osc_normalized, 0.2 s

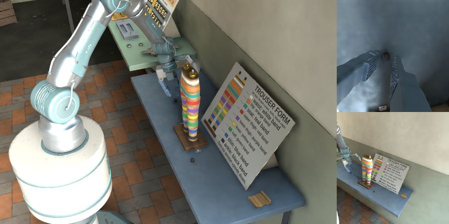R 568 200 46, 19 -9 -98, 88 -42 21, 23. Base. Camera -8 -1138 1041, 29 74 -60, 92 -39 -4

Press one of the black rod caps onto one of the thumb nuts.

[-0.001, -0.005, -0.001, 0.000, 0.000, 0.000, 0.48, 0.000, 0.000, 0.000]
